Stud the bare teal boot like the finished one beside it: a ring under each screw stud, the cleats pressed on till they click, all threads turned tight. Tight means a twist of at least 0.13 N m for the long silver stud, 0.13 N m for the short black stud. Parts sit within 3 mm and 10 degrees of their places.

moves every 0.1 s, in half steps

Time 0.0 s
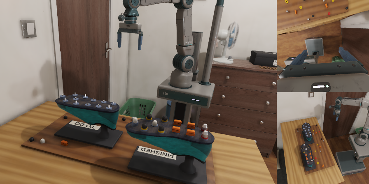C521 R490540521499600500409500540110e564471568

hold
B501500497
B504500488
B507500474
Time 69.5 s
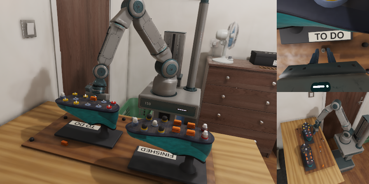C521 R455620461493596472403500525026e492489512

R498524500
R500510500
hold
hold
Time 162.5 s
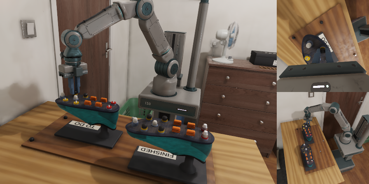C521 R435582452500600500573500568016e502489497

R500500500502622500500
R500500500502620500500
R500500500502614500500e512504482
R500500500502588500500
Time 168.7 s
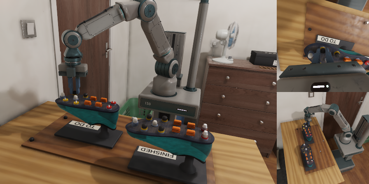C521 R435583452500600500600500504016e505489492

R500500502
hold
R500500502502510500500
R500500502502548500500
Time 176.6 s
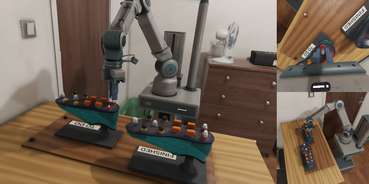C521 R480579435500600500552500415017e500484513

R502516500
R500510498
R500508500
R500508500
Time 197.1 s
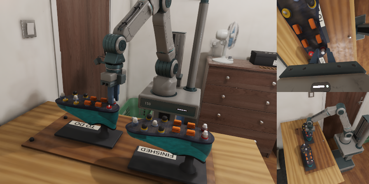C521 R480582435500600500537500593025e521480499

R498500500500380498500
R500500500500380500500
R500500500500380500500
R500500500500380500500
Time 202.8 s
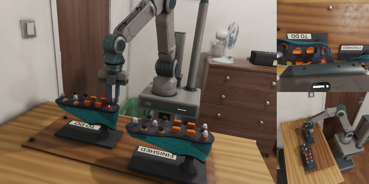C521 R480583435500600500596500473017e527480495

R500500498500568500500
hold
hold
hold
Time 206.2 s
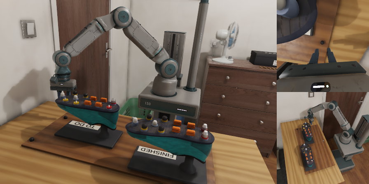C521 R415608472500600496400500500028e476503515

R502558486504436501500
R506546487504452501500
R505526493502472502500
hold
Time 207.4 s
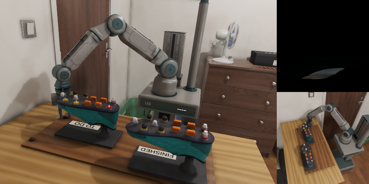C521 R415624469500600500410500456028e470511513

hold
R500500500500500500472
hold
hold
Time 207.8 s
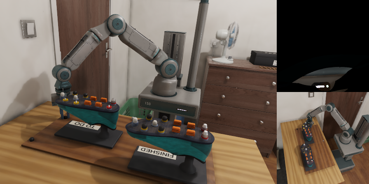C521 R415624469500600500410500456017e470511512

hold
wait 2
R499472504500490500500
R493442511498480498500
R492420515498468498500
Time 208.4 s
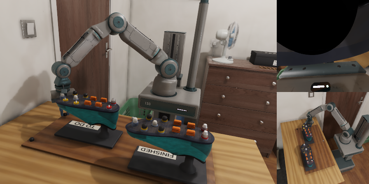C521 R415618470500600500414500449017e471508515

R490410517500460498500
R493400509500452500500
R496396502500446500500
R499396492500442500500
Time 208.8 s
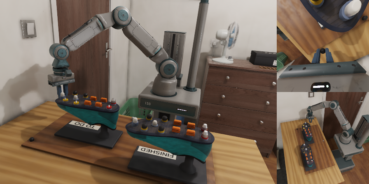C521 R413597472500600499436500423017e476500522

R502398482500438500500
R510408468500434500500
R515420460500434500500
R522436447500434500500
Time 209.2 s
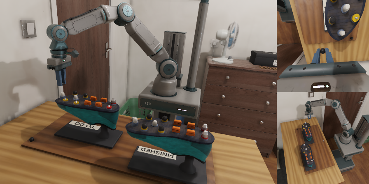C521 R415577466500600500479500402017e480497522

R528452436500434500500
R535474425500436500500
R538492419500440500500e490518469
R540508418500446500500
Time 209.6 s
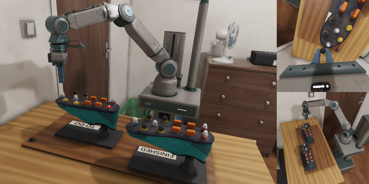C521 R421570453500600500521500402017e480498517

R537516423500454500500
R534518433500462500500
R528518446500472500500
R517512472500484498500
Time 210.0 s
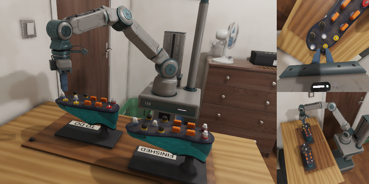C521 R429573437500600500552500415017e478502509

R505504491
hold
hold
R500514498
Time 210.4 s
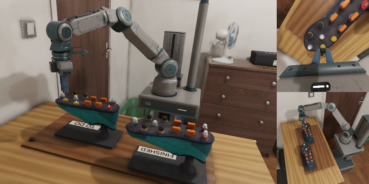C521 R430574435500600500556500417017e478503508

R498528500
R498530500
R500524500
R502516500
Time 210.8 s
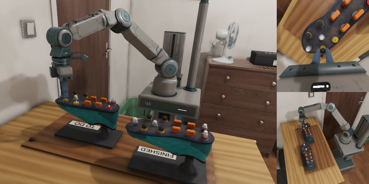C521 R430580435501600500556500417017e477505508

R500510500
R498508500
R500508500
R500504500
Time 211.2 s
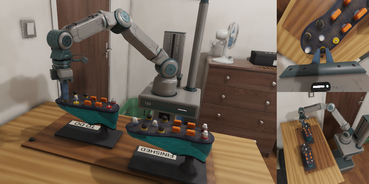C521 R430582435500600500555500417017e476505508

R500504500
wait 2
R500504500500550502500
R500504500500600502500
R500504500500620502500
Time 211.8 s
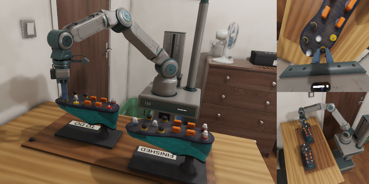C521 R430582435500600500523500403017e478503507

R500504500500622502500
R500504500500622502500
R500504500500622500500
R500504500500622500500
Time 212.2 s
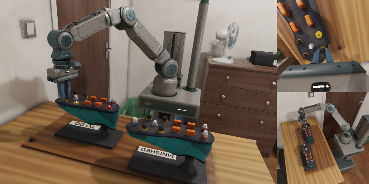C521 R430582435500600500438500421017e483501502

R500504500502622500500e516492482
R500504500502622500500
R500502498500622502500
R500502498502622502500
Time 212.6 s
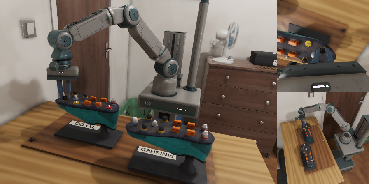C521 R430582435500600500400500499017e487499498

R500502498500622500500
R500502500500622500500
R500502500500622502500
R500502500500620502500
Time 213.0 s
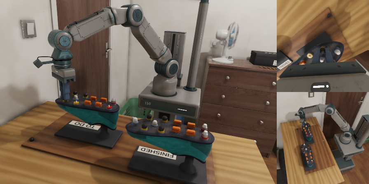C521 R430582435500600500438500578017e492498493

R500502500500620500500
R500502500502620500500
R500502500502620500500e514504482
R500502500502622500500
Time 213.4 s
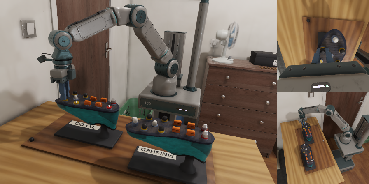C521 R430582435500600500522500598017e495498489

R500502500502622500500
R500502500500620502500
R500500500500620502500
R500500500502620500500
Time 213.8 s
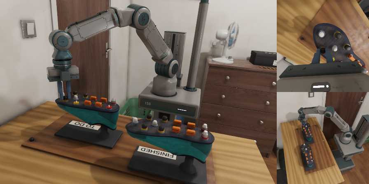C521 R430582435500600500585500553017e499499484

R500500500502616500500
R500500500500588502500
R500500500500546500510
R500500500500478500507
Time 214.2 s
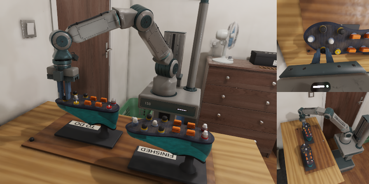C521 R430582435500600500599500483017e502500481

R500500500500416502500
R500498500500388500500
R498498500500384500500
R498500500500382500500
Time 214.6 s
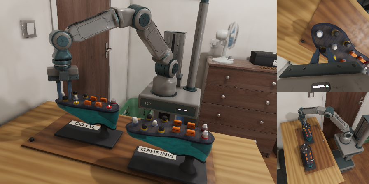C521 R430582435500600500586500551024e499499484

R502500502500382500500
R502500500500384498500
R500500500500384498500e477498527
R498500500500382500500
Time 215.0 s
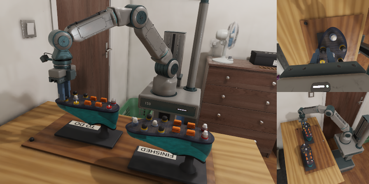C521 R430582435500600500527500596024e495498489

R500500502500382500500
R502500500500384500500
R500500500500384498500
R498500500500382498500
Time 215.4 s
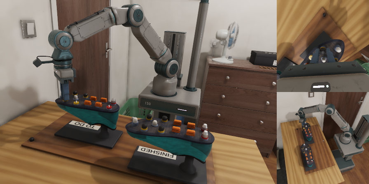C521 R430582435500600500435500576024e491498494

R500500500500382500500
R502500500500384500500
R500500500500384498500
R498500500500384498500
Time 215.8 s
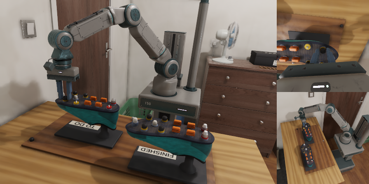C521 R430582435500600500400500498024e487499498

R500500500500382500500
R502500500500382500500e477510525
R500500500500392498500
R498500500500432498500
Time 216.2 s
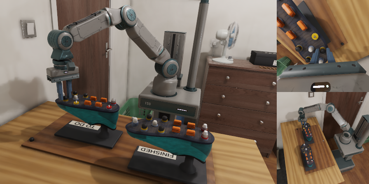C521 R430582435500600500429500430024e482501502

R500500500500474500476
hold
hold
hold
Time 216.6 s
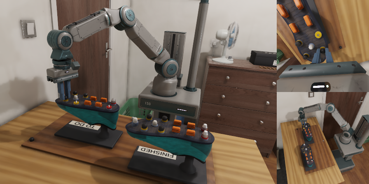C521 R430582435500600500445500417016e482501503

hold
hold
R500500500498550502500
R500500500500598502500
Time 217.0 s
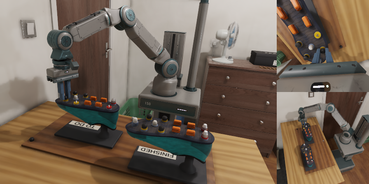C521 R430582435500600500434500425016e483501502

R500500500500616502500
R500500500500616502500
R500500498500616502500
R500500498500618502500
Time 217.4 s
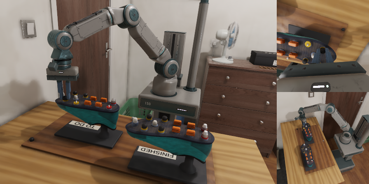C521 R430582435500600500400500491016e487499498

R500500498500618502500
R500500500500616502500
R500500500500616502500
R500500500502618500500
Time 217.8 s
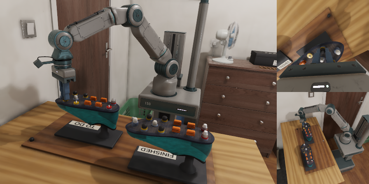C521 R430582435500600500438500578016e492498494

R500500500502618500500
R500500500502616502500
R500500500500616502500e514500484
R500500500500618500500
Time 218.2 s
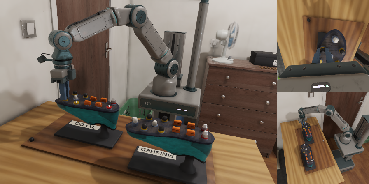C521 R430582435500600500520500598016e495498489

R500500500500618500500
R500500500502618500500
R500500500502616500500
R500500500502616500500
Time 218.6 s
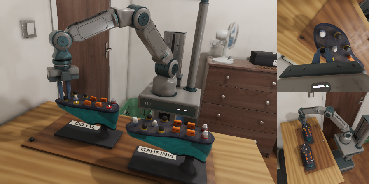C521 R430582435500600500588500548016e499499485

R500500500502618500500
R500500500502610500500
R500500500500568502500
R500500500500516502510
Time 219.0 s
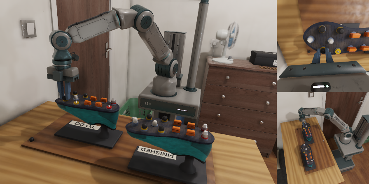C521 R430582435500600500597500477016e502500481

R500500500500454500508
R500500500500406500500
R498500500500384500500
R500500500500380500500
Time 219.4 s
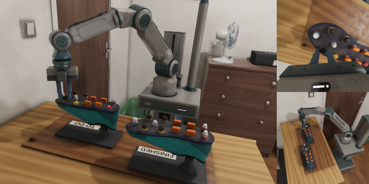C521 R430582435500600500598500522024e500499483

R500500500500378500500
R500500502500378500500
R500500502500380500500e477494527
R500500500500380498500
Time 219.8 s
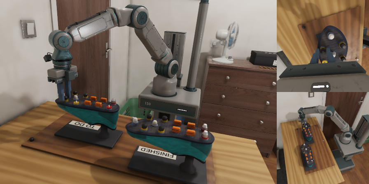C521 R430582435500600500533500594024e496498488

R500498500500380498500
R500500500500380500500
R502500500498380500500
R500500500500380498500
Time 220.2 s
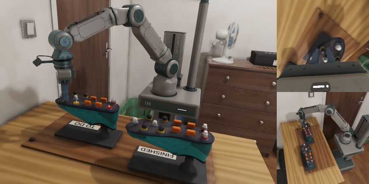C521 R430582435500600500457500590024e492498493

R500498500500380498500
R500500498500380500500
R500500500500380500500
R500500500500380498500
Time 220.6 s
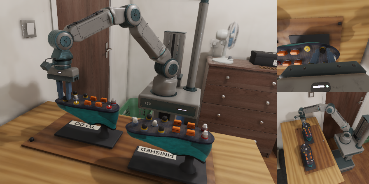C521 R430582435500600500401500511024e488499497

R500500500500378498500
R500500500500378500500e477508525
R502500500500380500500
R500500502500380498500
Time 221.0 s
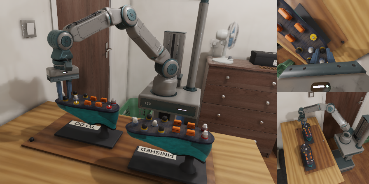C521 R430582435500600500422500437024e483500502

R500502500500380498500
R500500500500380500500
R500500500500380500500
R500500500500386498500
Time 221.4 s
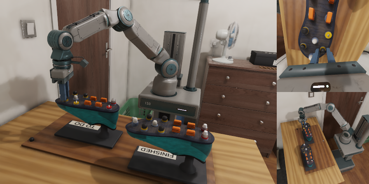C521 R430582435500600500501500400024e479503506

R500500500500412498500
R500500500500444500476
R502500500500474500500
hold
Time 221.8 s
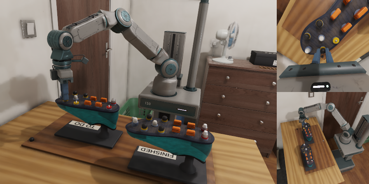C521 R430582435500600500555500416016e477504508

hold
hold
hold
R500500500500550500500
R500500500500600500500
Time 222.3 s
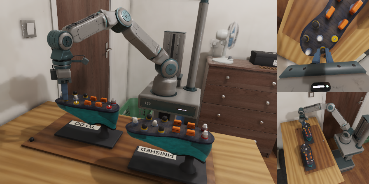C521 R430582435500600500543500410016e477504507

R500500500500618500500e517490488
R500500500500620502500
R500500500500620502500
R500500500500620502500
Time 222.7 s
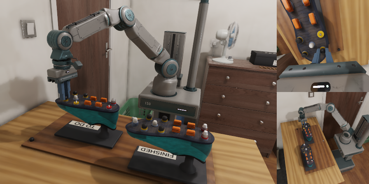C521 R430582435501600500457500410016e481501504

R500500500500620502500
R500500498500620502500
R500500498502620502500
R500500498502620502500
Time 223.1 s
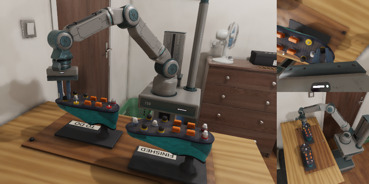C521 R430582435501600500401500488016e486499499

R500500498500622502500
R500500498500622502500
R500500498500620502500
R500500498500620502500e516498484
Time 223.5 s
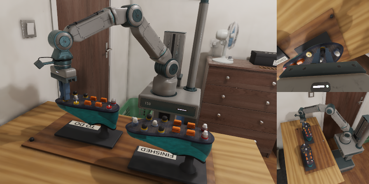C521 R430582435500600500429501571016e491498494

R498500498502620502500
R498500500502620502500
R498500500500620502500
R498500500500620502500
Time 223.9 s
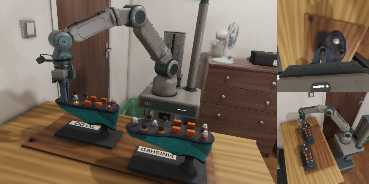C521 R430582435500600500511500599016e494498490

R500500500502620502500
R500500500502622502500
R500500500502622500500
R500500500500620500500
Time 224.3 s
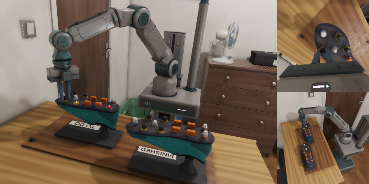C521 R430582435500600500585500553016e498499485

R500500500502620500500
R500500500502614500500
R500500500500588500500
R500500500500548500510
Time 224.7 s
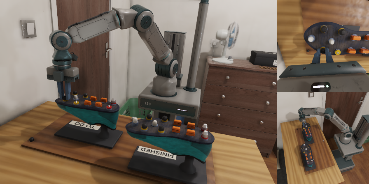C521 R430582435500600500598500483021e502500481

R500500500500476500508
R500500500500412500500e484492520
R498500502500384500500
R500498502500380500500
